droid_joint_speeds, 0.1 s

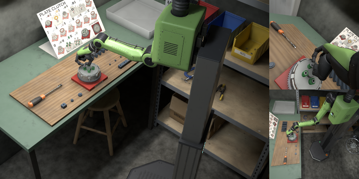R joints 17 2 81 -61 3, 586 -175 968, 0 0 -100, 100 -6 0, 0, tips 12 37 106, 24 54 109, 7 44 73, -10 41 65. Torso joints 928. Base. Camera -224 1238 2317, 24 -68 -69, -93 -37 4

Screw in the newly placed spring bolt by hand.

[-0.01, 0.00, 0.02, 0.00, 0.00, 1.00, 0.000, 0.000, 0.000, 0.000, 0.000, 0.000, 0.000, 0.000, 0.000, 0.000, 0.000, 0.000, 0.000, 0.000, 0.000, 0.00]
